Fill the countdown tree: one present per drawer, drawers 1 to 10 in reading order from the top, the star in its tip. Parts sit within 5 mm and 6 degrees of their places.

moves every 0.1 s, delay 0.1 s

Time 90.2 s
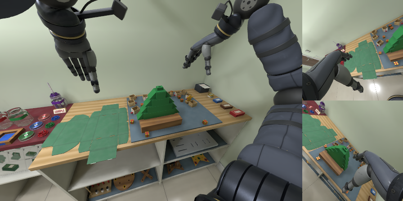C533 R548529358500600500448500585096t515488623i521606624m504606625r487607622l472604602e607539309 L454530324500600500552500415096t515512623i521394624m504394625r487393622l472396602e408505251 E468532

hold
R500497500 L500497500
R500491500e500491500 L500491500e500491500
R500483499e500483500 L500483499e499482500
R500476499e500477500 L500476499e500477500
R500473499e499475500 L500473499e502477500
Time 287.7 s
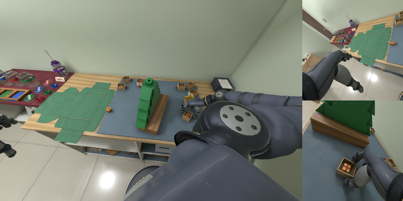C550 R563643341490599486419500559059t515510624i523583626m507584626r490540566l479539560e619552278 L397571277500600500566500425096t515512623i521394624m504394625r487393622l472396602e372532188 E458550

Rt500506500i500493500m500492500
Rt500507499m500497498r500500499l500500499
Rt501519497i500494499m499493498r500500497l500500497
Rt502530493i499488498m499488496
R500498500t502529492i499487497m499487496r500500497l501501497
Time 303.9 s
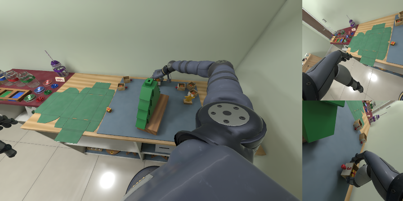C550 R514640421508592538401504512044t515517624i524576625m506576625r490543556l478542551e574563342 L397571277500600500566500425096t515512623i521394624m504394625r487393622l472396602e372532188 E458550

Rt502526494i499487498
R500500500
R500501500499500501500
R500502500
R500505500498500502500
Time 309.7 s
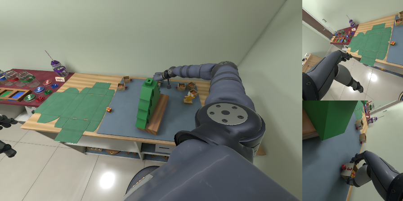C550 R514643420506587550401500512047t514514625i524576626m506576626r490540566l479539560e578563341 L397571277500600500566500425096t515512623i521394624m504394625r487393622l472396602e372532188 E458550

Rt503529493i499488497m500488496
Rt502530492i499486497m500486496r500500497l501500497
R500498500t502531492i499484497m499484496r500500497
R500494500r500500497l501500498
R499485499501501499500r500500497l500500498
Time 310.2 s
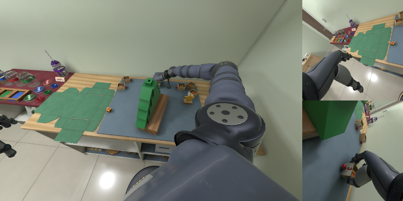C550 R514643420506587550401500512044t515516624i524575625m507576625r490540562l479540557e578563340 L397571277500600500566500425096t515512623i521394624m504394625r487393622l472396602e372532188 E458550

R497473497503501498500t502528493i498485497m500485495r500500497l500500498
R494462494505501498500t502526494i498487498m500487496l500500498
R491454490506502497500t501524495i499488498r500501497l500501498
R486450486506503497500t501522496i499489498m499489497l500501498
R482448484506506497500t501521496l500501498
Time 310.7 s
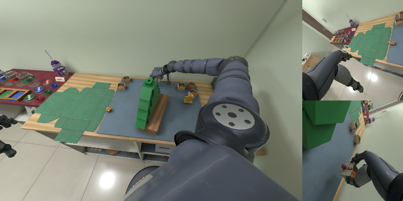C550 R511624418511582556401503515044t515516624i524575625m507575625r490540558l479540553e584555337 L397571277500600500566500425096t515512623i521394624m504394625r487393622l472396602e372532188 E458550

R477449481505509498500i499490498r499501499
R471451478502511499500t501521496l500501499e494490506
R466457474501513499500t501523495i499489498r500501499
R462462471500516499500t501524495i499488498m500488497r500502499
R460470467500519500500t501525495
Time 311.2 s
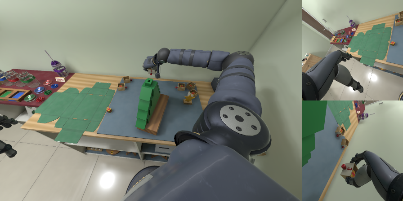C550 R499601407522578558405505531045t515516624i524575625m506575625r490542557l478541551e582551339 L397572277500600500566500425096t515512623i521394624m504394625r487393622l472396602e372532188 E458550

R458475464500522500500e451491523 Le500501500
R457482462500526500500e440489523
R457488460500529500500e428489520
R460495458499531500500e423491514
R466502458499533499500e422493506
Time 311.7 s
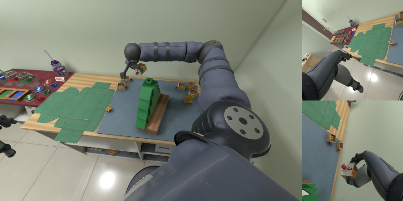C550 R475588385546579541431504572044t515516624i524575625m506575626r490543556l478542551e546545352 L397571277500600500566500425096t515512623i521394624m504394625r487393622l472396602e372531188 E458550

R474509460500534499500e427490498
R482512463500534499500e439489493
R491513467500533500500e452483490
R500517470500533501500e463476488
R509518474501533503500e475477489
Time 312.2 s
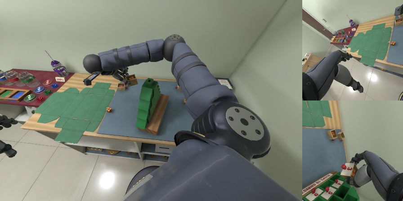C550 R465594364562579506486504599044t515516624i524575625m506575626r490543556l478542551e516538349 L397572277500600500566500425096t515512623i521394624m504394625r487393622l472396602e372532188 E458550

R516518477502532506500e490485494
R519516481502528506500e501494499
R516512486502520505500e504495500
R511508492502512503500e504495500
Re502497500
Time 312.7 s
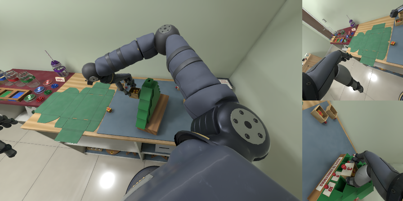C550 R471602353552584482531501595044t515516624i524575625m506575626r490543556l478542551e513533347 L397571277500600500566500425096t515512623i521394624m504394625r487393622l472396602e372532188 E458550

R501500499500502500500
R500500500
hold
hold
hold
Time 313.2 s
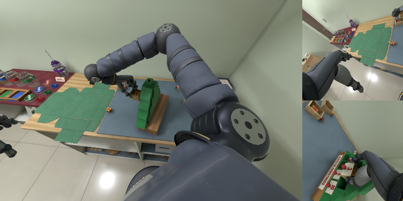C550 R473603352550584480536501593044t515516624i524575625m506575626r490543556l478542551e514533347 L397571277500600500566500425096t515512623i521394624m504394625r487393622l472396602e372532188 E458550

hold
R501499501495500505500e510492501
R503499503490500510500e521488503
R504499504487500510500t502524495
R504500504485500507500
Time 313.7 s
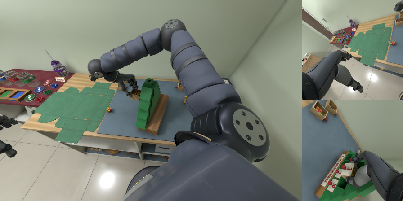C550 R473603352542586472536513593044t515516624i524575625m506575626r490543556l478542551e518530348 L397572277500600500566500425096t515512623i521394624m504394625r487393622l472396602e372532188 E458550

R502501505485500506500
R501501505485500506500
R501502504485500506500
R502502504485500506500
R502502504485500506500
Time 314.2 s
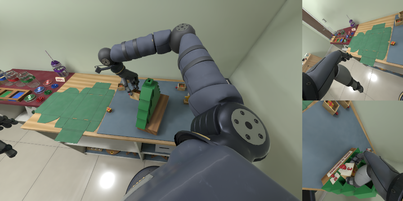C550 R474603354532578446532545583044t515516624i524575625m506575626r490543556l478542551e529535351 L397572277500600500566500425096t515512623i521394624m504394625r487393622l472396602e372532188 E458550

R502502504486500506500e509506502
R501502502491500504500
hold
hold
hold
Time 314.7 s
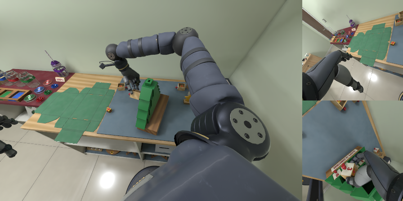C550 R474604354527572436529558576044t515516624i524575625m506575626r490543556l478542551e532537351 L397572277500600500566500425096t515512623i521394624m504394625r487393622l472396602e372532188 E458550

hold
R500499500501500499500
R500498498507500497500
R499497496514500494500
R498497495517500493500
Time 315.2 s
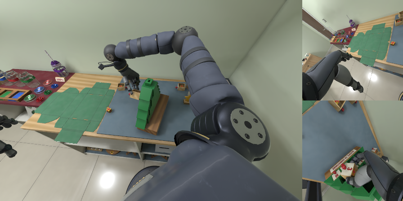C550 R474603354531577443531548582044t515516624i524575625m506575626r490543556l478542551e529535350 L397571277500600500566500425096t515512623i521394624m504394625r487393622l472396602e372532188 E458550

R498497495518500493500
R498498495518500493500
R498499495517500493500
R498499495517500493500e479490493
R498499494517500493500e478490492
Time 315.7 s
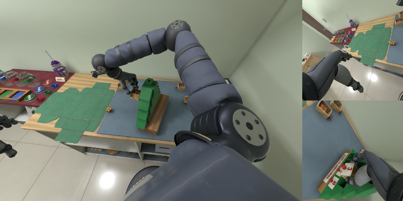C550 R473603352542586471535515592044t515516624i524575625m506575626r490543556l478542551e520530348 L397571277500600500566500425096t515512623i521394624m504394625r487393622l472396602e372532188 E458550

R497499494517500493500e474487489
R498499494517500493500e472486487
R498500495517500493500e473493488
R498501495517500494500e473497488
R498502495517500493500e469494483
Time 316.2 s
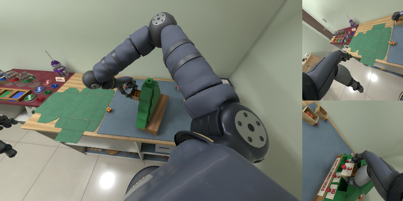C550 R472603351553585499535480591044t515516624i524575625m506575626r490543556l478542551e506525342 L397571277500600500566500425096t515512623i521394624m504394625r487393622l472396602e372532188 E458550

R499501495515500494500e471493482
R500499498504500499500
R501498502492500503500
R503499505485500506500
R503500506484500507500
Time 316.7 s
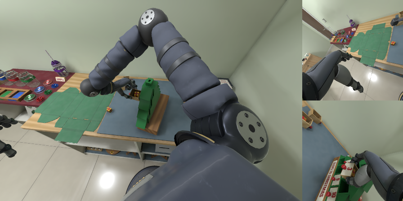C550 R473602351553585499535479591044t515516624i524575625m506575626r490543556l478542551e504522340 L397571277500600500566500425096t515512623i521394624m504394625r487393622l472396602e372532188 E458550

R503499506484500506500
R501499504486500505500
R500499502491500503500
hold
hold
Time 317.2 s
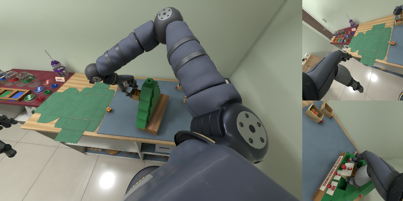C550 R473602352546587482536500593044t515516624i524575625m506575626r490543556l478542551e513523344 L397571277500600500566500425096t515512623i521394624m504394625r487393622l472396602e372532188 E458550

hold
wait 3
R501500502494500503500
R502500504487500506500
R503501505484500507500
R503501505484500506500
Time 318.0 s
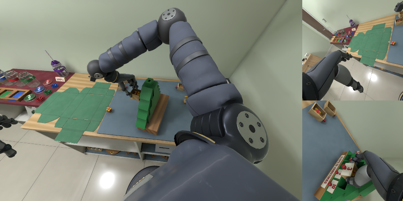C550 R473602352541586472535513593044t515516624i524575625m506575626r490543556l478542551e519524346 L397571277500600500566500425096t515512623i521394624m504394625r487393622l472396602e372532188 E458550

R502501505484500506500e518506506
R501501505483500507500e517506505
R501502504483500507500
R502502504484500506500
R502503505484500506500
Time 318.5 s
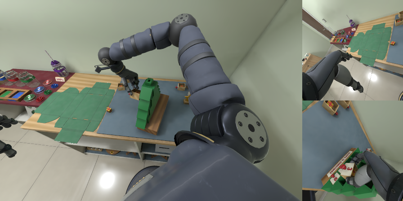C550 R474603354532579448532542585044t515516624i524575625m506575626r490543556l478542551e527528349 L397571277500600500566500425096t515512623i521394624m504394625r487393622l472396602e372532188 E458550

R502503504485500506500
R502502502491500504500
R500500500497500502500
hold
hold
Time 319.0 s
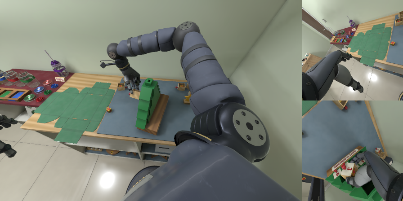C550 R474603355526569433528561574044t515516624i524575625m506575626r490543556l478542551e531532350 L397571277500600500566500425096t515512623i521394624m504394625r487393622l472396602e372532188 E458550

hold
R501499500501500499500t503524495m499487496
R500498499507500497500
R499497497513500495500
R498497495516500494500
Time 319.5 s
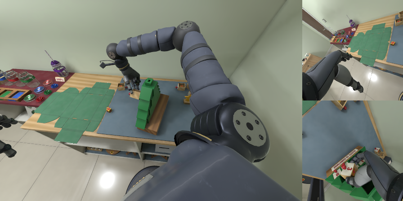C550 R474603354528573438529555578044t515516624i524575625m506575625r490543556l478542551e529530349 L397571276500600500566500425096t515512623i521394624m504394625r487393622l472396602e372532188 E458550

R497497495516500494500
R498498495516500493500e484487494
R498498495516500493500e482487493
R498498495516500494500e481490493
R498498495516500494500e481492493
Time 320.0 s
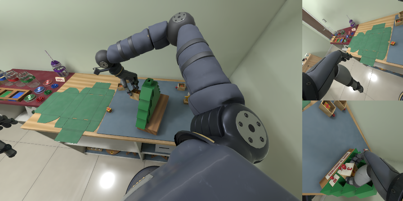C550 R473603353538584462535526590044t516516624i524575625m506575625r490543556l478542551e521524346 L397571277500600500566500425096t515512623i521394624m504394625r487393622l472396602e372532188 E458550

R498499495516500493500e479493492
R499500495515500493500t501525495e478496492
R498500495515500494500e478496491
R498500495516500494500
R498500495516500494500
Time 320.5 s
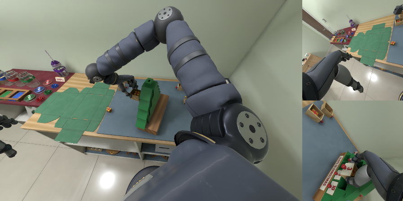C550 R473602351548587487536494593044t515516624i524575625m506575625r490543556l478542551e509522342 L397571277500600500566500425096t515512623i521394624m504394625r487393622l472396602e372532188 E458550

R498501495516500493500
R498501495516500493500
R499501496513500495500
R500500499502500499500
R502499502491500503500
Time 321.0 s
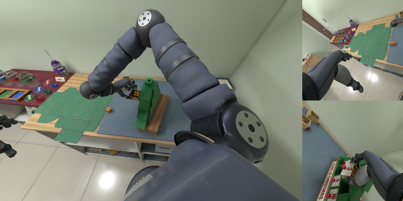C550 R472602350557582509534466588044t515516624i524575625m506575625r490543556l478542551e499523338 L397571277500600500566500425096t515512623i521394624m504394625r487393622l472396602e372532188 E458550

R503499505486500506500
R503499505485500507500
R502499505484500506500
R501499504485500506500t500525495
R500500503491500504500e512498504
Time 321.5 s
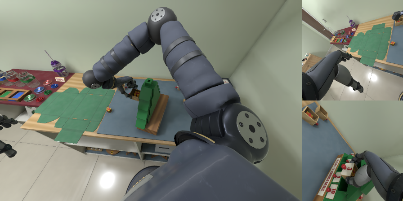C550 R473602351548587487536494593044t515516624i524575625m506575625r490543556l478542551e511523343 L397571277500600500566500425096t515512623i521394624m504394625r487393622l472396602e372532188 E458550

hold
hold
R500499499
hold
hold
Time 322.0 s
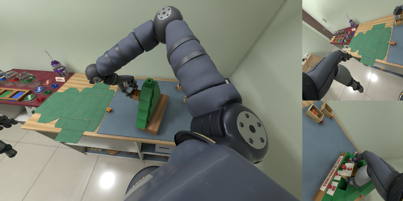C550 R473602352546587483536499593044t514516624i524575625m506575625r490543556l478542551e512522343 L397572277500600500566500425096t515512623i521394624m504394625r487393622l472396602e372532188 E458550

hold
R501500502493500503500
R502500504486500506500
R503501506483500507500
R503501506483500507500
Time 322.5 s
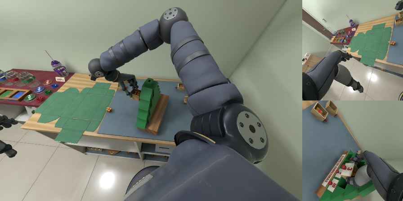C550 R473602352541587472535514593044t514516624i524575625m506575625r490543556l478542551e517523345 L397572277500600500566500425096t515512623i521394624m504394625r487393622l472396602e372532188 E458550

R503502505482500507500
R502502505482500507500
R502502505482500507500
R502502505483500507500
R502503505483500507500
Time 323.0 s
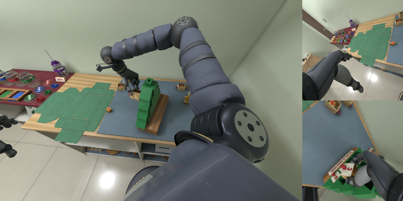C550 R474603354530577444531548582044t514516624i524575625m506575625r490543556l478542551e528529349 L397572277500600500566500425096t515512623i521394624m504394625r487393622l472396602e372532188 E458550

R502504504484500506500
R501502502490500504500
hold
hold
hold
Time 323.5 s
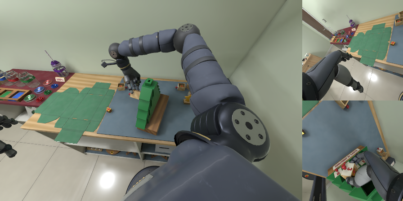C550 R474604355524567430527565571044t514516624i524575625m506575625r490543556l478542551e532534350 L397571277500600500566500425096t515512623i521394624m504394625r487393622l472396602e372532188 E458550

hold
R500500500501500499500
R499498499507500497500e495490497
R499497496513500495500t503525495
R498496495516500494500
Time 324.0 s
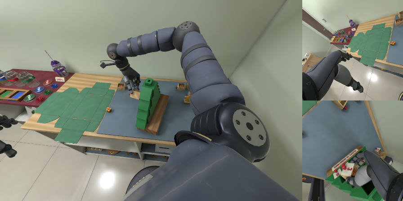C550 R474603354527573437529556578044t514516624i524575625m506575625r490543556l478542551e530530349 L397571276500600500566500425096t515512623i521394624m504394625r487393622l472396602e372532188 E458550

R498497495517500493500
R498497495517500493500
R498498495517500493500
R498498495517500493500
R498498495516500494500
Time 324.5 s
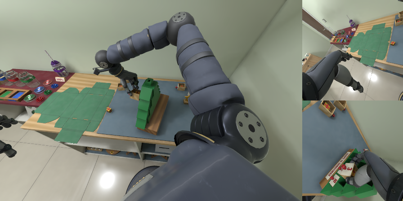C550 R473602353538585463535524591044t515516624i524575625m506575625r490543556l478542551e521525347 L397571277500600500566500425096t515512623i521394624m504394625r487393622l472396602e372532188 E458550

R498499495516500494500
R499499495517500493500e476492490
R499500494517500493500e474492489
R498500494516500494500
R497500495516500494500
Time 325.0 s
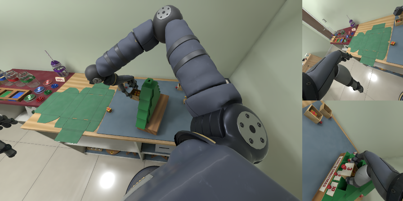C550 R473602351548587490536491593044t515516624i524575625m506575625r490543556l478542551e509522342 L397571277500600500566500425096t515512623i521394624m504394625r487393622l472396602e372532188 E458550

R498501495517500493500
R498501495517500493500
R499501495514500494500
R500500499503500499500
R501499503491500503500
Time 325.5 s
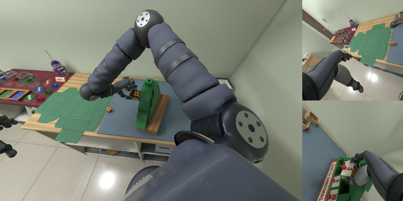C550 R472603350557581511533465588044t515516624i524575625m506575625r490543556l478542551e499523338 L397572277500600500566500425096t515512623i521394624m504394625r487393622l472396602e372532188 E458550

R503499505485500506500
R503499505484500506500
R503499505485500506500
R501499504486500506500
R500499502491500504500
